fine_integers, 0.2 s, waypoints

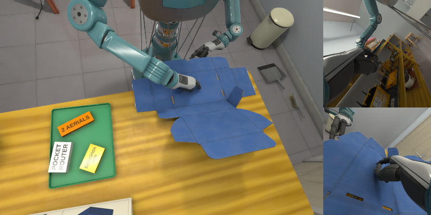R 472 -57 817, 5 20 -98, 25 95 21, 0, tips 33 78 95, 29 110 121, 6 41 64. L 296 85 756, 36 -53 -77, -21 76 -62, 0, tips 33 -78 95, 29 -110 121, 6 -40 64. Base. Camera 719 -303 1449, -28 19 -94, 23 97 12
47159,-5734,81671,3913,30785,3204,0,3262,7769,9480,2891,11033,12150,567,4055,6387,29577,8522,75636,-4673,26734,-8912,0,3309,-7801,9470,2860,-11011,12109,568,-4025,6368,0,0,0

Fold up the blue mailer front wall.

47028,-5809,80828,3922,30873,2666,0,3249,7758,9498,2782,10268,12451,564,4057,6377,29795,8557,75632,-4673,26766,-8869,0,3314,-7836,9497,2935,-10983,12063,571,-4027,6358,1,-5,-1
